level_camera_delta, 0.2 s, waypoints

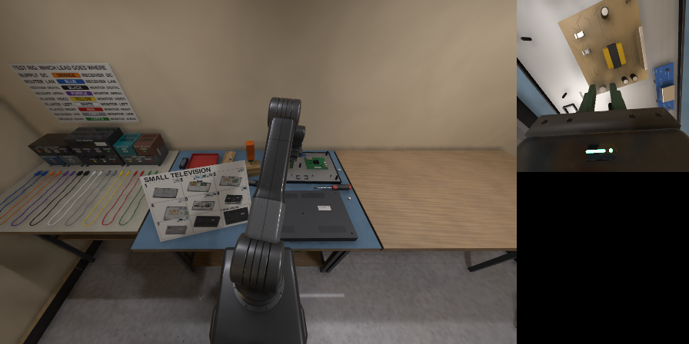R 206 718 782, 0 100 0, 28 0 96, 25. Base. Head 0 45. Camera 757, 0 71 71, 100 0 0

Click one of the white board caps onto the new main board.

R500497500500500500500 B500500500
